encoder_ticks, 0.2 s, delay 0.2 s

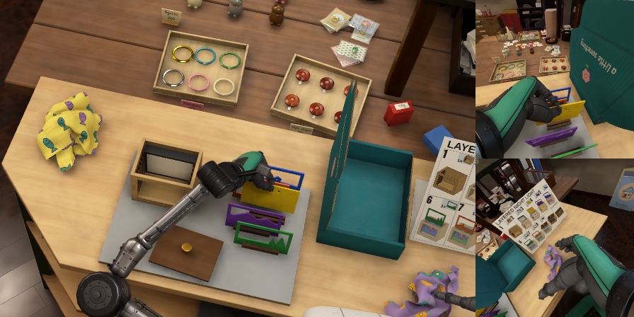R joints 10 115 66 131 -71 84 -43, 418 -142 299, 42 63 -65, 62 -73 -31, 96, tips 15 -12 123, 21 106 124, 4 106 125, -13 107 122, -28 104 102. L joints -8 88 53 116 93 -65 57, 542 324 173, 19 -54 -82, -95 -32 -1, 0, tips 15 -38 124, 17 -52 126, 6 -44 69, -10 -40 61, -21 -39 55. Torso joints 106. Base. Camera -384 110 1694, 52 17 -84, 43 -90 9
2167,3362,2800,3541,1245,3004,1561,96,15,-12,123,21,106,124,4,106,125,-13,107,122,-28,104,102,1955,3047,2650,3364,3111,1308,2696,0,15,-38,124,17,-52,126,6,-44,69,-10,-40,61,-21,-39,55,106,0,0,2048

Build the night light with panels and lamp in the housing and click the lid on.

2166,3363,2800,3541,1245,3004,1561,96,15,-12,123,21,106,124,4,106,125,-13,107,122,-28,104,102,2026,3108,2691,3209,3213,1195,2598,0,16,-45,123,17,-45,124,6,-44,66,-10,-41,59,-21,-39,54,106,0,0,2048
